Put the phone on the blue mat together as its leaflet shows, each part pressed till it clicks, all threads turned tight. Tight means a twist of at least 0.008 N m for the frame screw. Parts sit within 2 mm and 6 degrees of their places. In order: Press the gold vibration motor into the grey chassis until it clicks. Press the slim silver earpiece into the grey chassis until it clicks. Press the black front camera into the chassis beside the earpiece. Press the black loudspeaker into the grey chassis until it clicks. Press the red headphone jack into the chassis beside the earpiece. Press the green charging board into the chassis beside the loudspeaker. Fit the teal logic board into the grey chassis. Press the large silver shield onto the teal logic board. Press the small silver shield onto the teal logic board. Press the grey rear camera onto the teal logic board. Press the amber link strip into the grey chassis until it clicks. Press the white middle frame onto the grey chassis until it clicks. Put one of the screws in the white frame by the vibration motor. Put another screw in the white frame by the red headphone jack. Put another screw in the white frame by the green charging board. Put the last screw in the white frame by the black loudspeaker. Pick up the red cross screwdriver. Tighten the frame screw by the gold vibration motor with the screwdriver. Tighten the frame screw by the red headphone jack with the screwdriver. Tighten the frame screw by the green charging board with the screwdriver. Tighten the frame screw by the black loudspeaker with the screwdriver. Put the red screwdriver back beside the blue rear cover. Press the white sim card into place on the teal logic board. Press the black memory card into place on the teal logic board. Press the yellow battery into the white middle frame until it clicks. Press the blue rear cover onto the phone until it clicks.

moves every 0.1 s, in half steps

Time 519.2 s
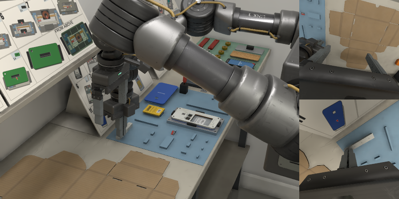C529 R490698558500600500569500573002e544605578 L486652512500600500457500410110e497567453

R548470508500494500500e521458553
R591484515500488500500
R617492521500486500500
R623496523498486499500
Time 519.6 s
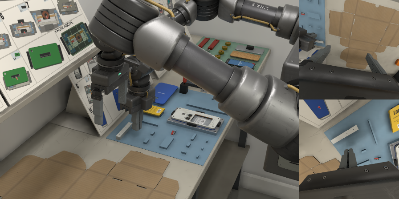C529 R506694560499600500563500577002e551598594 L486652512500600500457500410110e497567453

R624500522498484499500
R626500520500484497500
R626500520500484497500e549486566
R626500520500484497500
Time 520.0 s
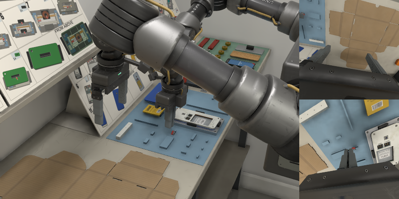C529 R531694565499600500554500584002e561595610 L486652512500600500457500410110e497567453

R626502520500484497500
R623502521501486498500
R611500519500488500500
R593500516498488499500
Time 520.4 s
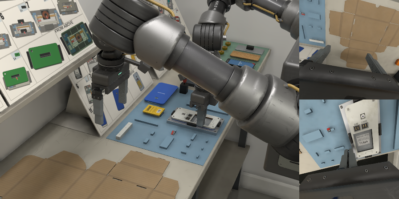C529 R555694569499600500546501589002e570595620 L486652512500600500457500410110e497567453

R565504512500492497500
R536508506501496498500
R516506503501498498500e500500500
Re500498500
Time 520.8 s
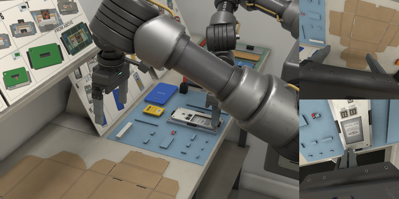C529 R565695571500600500542500591002e573596623 L486652512500600500457500410110e497567453

hold
hold
hold
hold
hold
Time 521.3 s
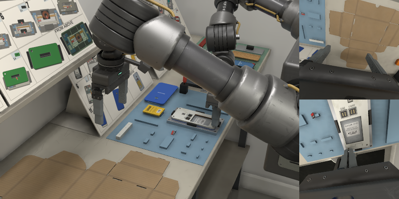C529 R565695571500600500542500591002e573596623 L486652512500600500457500410110e497567453

R498506499
R500512500
R499512502
R499508502
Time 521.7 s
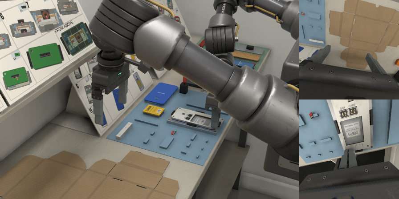C529 R565697571500600500542500591002e573598623 L486652512500600500457500410110e497567453

hold
hold
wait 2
R500500500500500500510
R500500500500500500507
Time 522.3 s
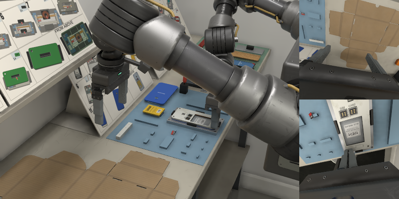C529 R565697571500600500542500591003e573598623 L486652512500600500457500410110e497567453

hold
hold
hold
R501498498
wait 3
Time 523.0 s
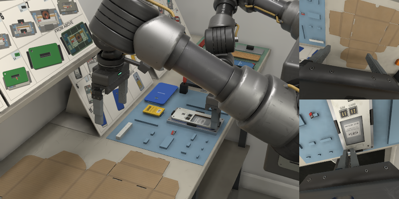C529 R565697571500600500542500591009e573598623 L486652512500600500457500410110e497567453

R500500500500500500503
hold
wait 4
R502502501
hold
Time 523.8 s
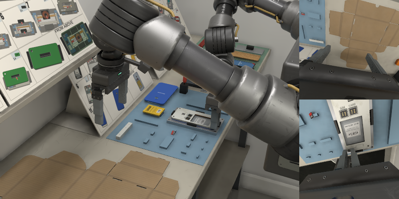C529 R565697571500600500542500591012e573598623 L486652512500600500457500410110e497567453

R500500500500500500495
hold
hold
hold
R501500498
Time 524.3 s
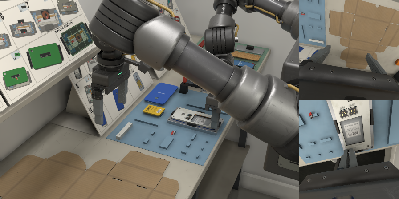C529 R565697571500600500542500591004e573598623 L486652512500600500457500410110e497567453

R500500497
R501500498
R500500503
hold
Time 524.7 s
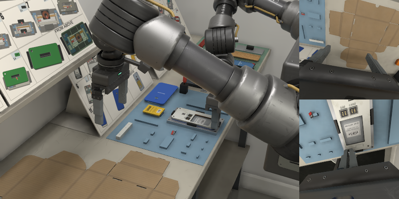C529 R565697571500600500542500591004e573598623 L486652512500600500457500410110e497567453

hold
R501500498
hold
R501500498500500500505
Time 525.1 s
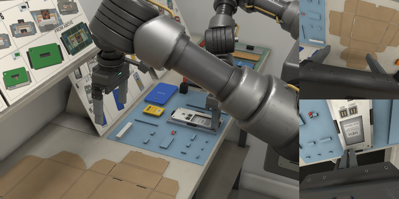C529 R565697571500600500542500591004e573598623 L486652512500600500457500410110e497567453

hold
hold
hold
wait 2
R500486500
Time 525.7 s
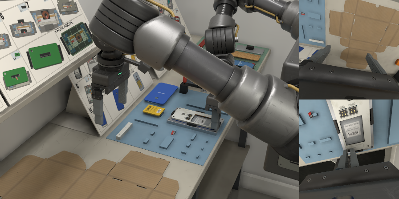C529 R565697571500600500542500591009e573598623 L486652512500600500457500410110e497567453

R500472500
R500468500
R500474500
R500486500
